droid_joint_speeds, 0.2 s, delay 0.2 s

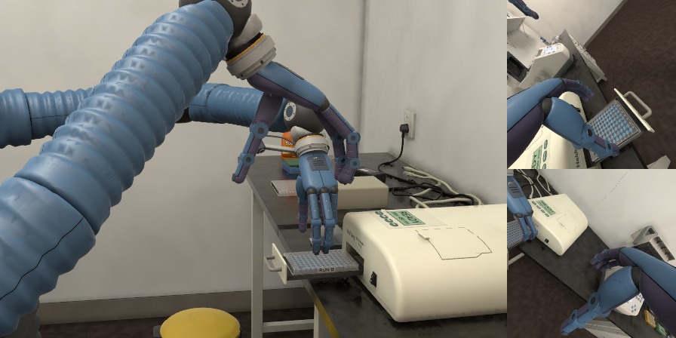R joints 85 64 -42 115 -108 98 -139, 669 -405 281, 0 0 -100, 100 0 0, 116, tips 15 -27 139, 23 111 142, 6 111 142, -11 111 137. L joints 102 21 -89 86 108 -57 -26, 770 -127 91, 1 -1 -100, -4 100 -1, 102, tips 16 16 141, 24 -101 142, 6 -100 142, -9 -31 70. Torso joints 227. Camera 507 -1164 473, 14 96 -23, 99 -15 0

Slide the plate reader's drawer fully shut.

[-0.01, 0.00, 0.00, 0.00, 0.00, -0.01, 0.00, 0.00, 0.000, 0.000, 0.000, 0.000, 0.000, 0.000, 0.000, 0.000, 0.000, 0.000, 0.000, 0.000, 0.16, 0.24, -0.16, 0.72, -0.51, 0.27, 0.50, 0.36, 0.002, -0.031, -0.002, 0.000, 0.035, 0.000, 0.000, 0.035, 0.000, 0.000, 0.000, 0.000, 0.002]
